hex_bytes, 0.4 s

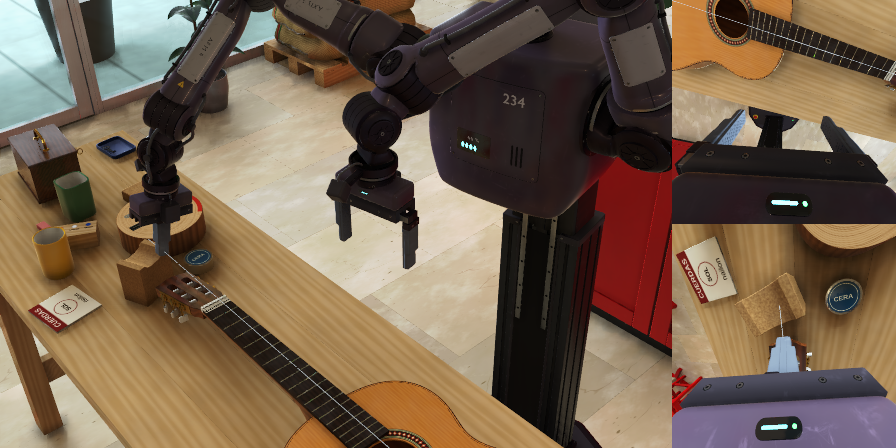R -391 954 1335, -14 98 -11, 76 17 63, 0. L 20 748 1031, 0 100 0, -77 0 64, 110. Base. Camera 1853, -3 56 82, 100 5 0

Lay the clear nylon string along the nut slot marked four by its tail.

8027A17CB800800800FFF803804801800800800000800800800
